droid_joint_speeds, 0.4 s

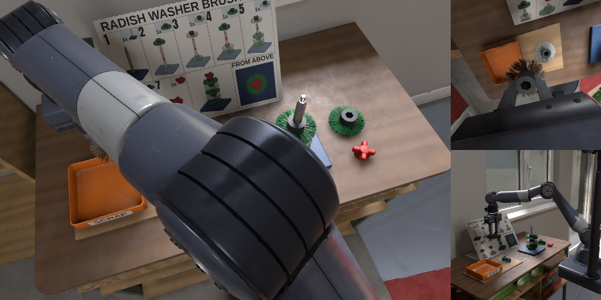R joints -40 48 45 0 87 30, 510 372 245, 0 -1 -100, 16 -99 1, 39. Torso joints 455. Base. Camera 191 171 718, 47 -1 -88, -14 -99 -6

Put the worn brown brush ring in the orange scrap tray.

[-0.23, 0.48, -0.45, 0.00, -0.04, 0.23, 0.75, 0.000, 0.000, 0.000, 0.000]
